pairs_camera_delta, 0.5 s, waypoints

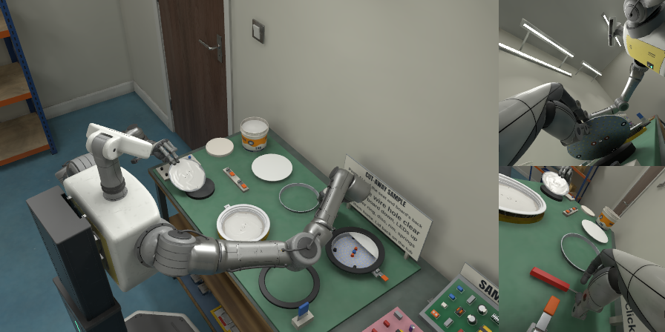R 298 179 1853, 0 75 66, -54 -55 63, 9, tips 17 33 122, 18 69 124, 7 47 80, -11 44 71. L -306 -18 1986, 74 62 -25, -23 60 77, 0, tips 17 -40 133, 25 -52 135, 7 -52 134, -11 -47 60. Base. Camera 1402, 0 -75 -66

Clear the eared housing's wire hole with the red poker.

R: position x=-55 y=-24 z=-7 rotation rx=+0.0 ry=+0.0 rz=+0.1 grip=+1 thumb thumb_x=+0 thumb_y=+0 thumb_z=+0 index index_x=+0 index_y=-1 index_z=+0 middle middle_x=+0 middle_y=+0 middle_z=-1 ring ring_x=+0 ring_y=+0 ring_z=+0 | L: position x=+0 y=+0 z=+0 rotation rx=+0.1 ry=+0.0 rz=+0.0 thumb thumb_x=-2 thumb_y=-45 thumb_z=-27 index index_x=-8 index_y=+22 index_z=-13 middle middle_x=-3 middle_y=+19 middle_z=-13 ring ring_x=+0 ring_y=+0 ring_z=+0 | base forward=+0 left=+0 turn_left=+0.0
